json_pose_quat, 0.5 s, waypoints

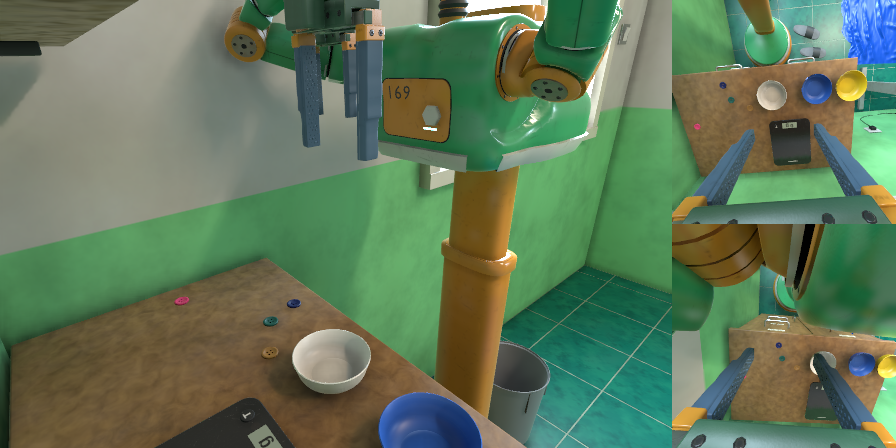R 193 -122 344, 0 3 -100, 0 100 3, 80. L 364 108 344, 0 0 -100, 0 100 0, 80. Camera 600 415 415, -55 -74 -38, -79 61 -3
{"right": {"position": [0.193, -0.122, 0.344], "rotation": [0.002, 0.000, -1.000, -0.014], "gripper": 0.080}, "left": {"position": [0.364, 0.108, 0.344], "rotation": [0.001, 0.000, -1.000, -0.001], "gripper": 0.080}}

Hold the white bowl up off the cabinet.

{"right": {"position": [0.306, -0.058, 0.344], "rotation": [-0.014, -0.039, -0.976, -0.214]}}
